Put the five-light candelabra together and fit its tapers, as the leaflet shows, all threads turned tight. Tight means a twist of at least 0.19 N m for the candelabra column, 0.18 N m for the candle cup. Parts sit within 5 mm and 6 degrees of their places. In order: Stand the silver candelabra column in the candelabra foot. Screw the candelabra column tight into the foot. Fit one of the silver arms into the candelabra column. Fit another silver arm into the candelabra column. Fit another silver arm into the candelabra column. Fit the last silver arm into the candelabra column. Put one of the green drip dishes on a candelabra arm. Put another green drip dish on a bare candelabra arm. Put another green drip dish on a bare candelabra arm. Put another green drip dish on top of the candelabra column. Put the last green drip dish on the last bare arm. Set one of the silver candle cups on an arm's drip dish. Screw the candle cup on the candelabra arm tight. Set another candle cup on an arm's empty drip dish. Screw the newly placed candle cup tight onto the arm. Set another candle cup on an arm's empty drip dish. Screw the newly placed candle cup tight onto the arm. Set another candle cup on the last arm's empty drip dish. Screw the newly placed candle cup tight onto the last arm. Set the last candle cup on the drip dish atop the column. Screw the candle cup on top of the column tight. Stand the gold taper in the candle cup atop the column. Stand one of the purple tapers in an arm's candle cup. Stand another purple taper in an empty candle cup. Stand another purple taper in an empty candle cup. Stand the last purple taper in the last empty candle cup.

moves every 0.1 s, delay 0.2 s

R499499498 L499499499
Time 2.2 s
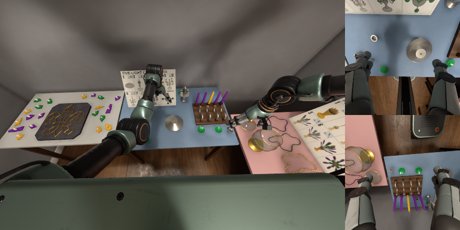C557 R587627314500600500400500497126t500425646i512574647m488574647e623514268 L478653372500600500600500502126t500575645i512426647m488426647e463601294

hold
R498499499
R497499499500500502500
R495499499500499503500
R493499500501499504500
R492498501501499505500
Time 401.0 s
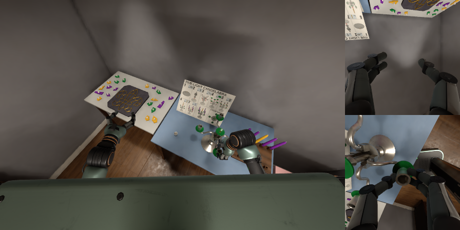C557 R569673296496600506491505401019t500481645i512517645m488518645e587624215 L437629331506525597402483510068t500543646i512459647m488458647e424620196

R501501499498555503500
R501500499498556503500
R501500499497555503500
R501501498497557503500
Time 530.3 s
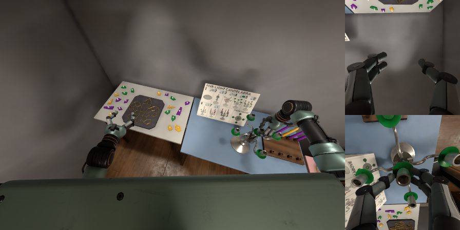C557 R638666326499600500470500405032t500475645i512524647m488524647e624597248 L437629331506525597402483510068t500543646i512459647m488458647e424620195

hold
R498498498t500503501i500496500m500495500
R498498497500501500500t500504501i500495500
Rt500504500i500495500m500495500
R499499498500502500500t500505500i500495500m500495500
R498499499500507500500t500503499i500499499m500498499
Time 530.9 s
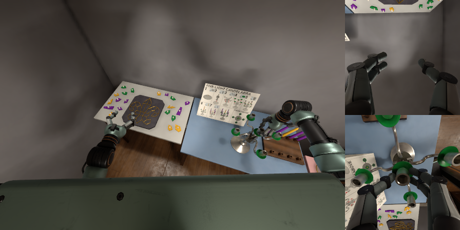C557 R638665326499600500470500405026t500478646i512521647m488520647e625597248 L437629331506525597402483510068t500543646i512459647m488458647e424620195

R498499499500514500500t500507497i500497498m500496498
R499499498500531500500t500511495i500493497m500493497
R499499498500547499500t500513495i500492497
R499498498500554499500i500491498m500493498
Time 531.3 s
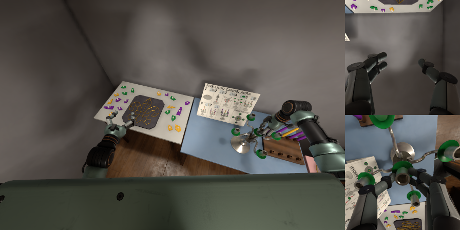C557 R637666326499600500455500411022t500479645i512519646m488517646e625597248 L437629331506525597402483510068t500543646i512459647m488458647e424620195

R499498498500557500500
R499498498500556500500i500492498
R498499498499557500500
R498499498499556500500
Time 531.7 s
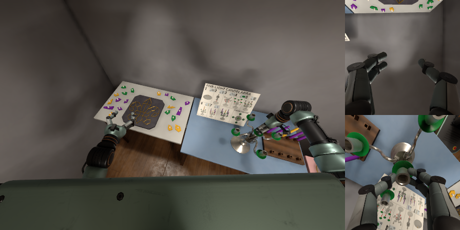C557 R638666326500600500405500469020t500480645i512518646m488517646e624597247 L437629331506525597402483510068t500543646i512459647m488458647e424619195

R498498498500557500500
R498498498500557500500
R498499498500557500500
R498499499499557500500
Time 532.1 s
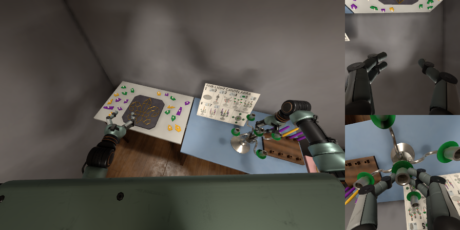C557 R637666326500600499412500548020t500480645i512518646m488516646e624598248 L436629331506525597402483510068t500543646i512459647m488458647e424619195

R498498499499556500500
R498498499500556499500
R498499499500556499500
R498499499500557500500
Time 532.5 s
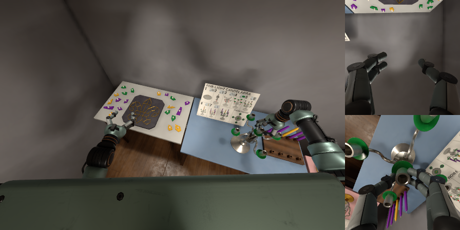C557 R638666326499600498476501597020t500480645i512518646m488516646e624598249 L437629331506525597402483510068t500543646i512459647m488458647e424619195

R498499499500558500500
R498499499500558500500
R498498500499557500500
R499498500499556500500
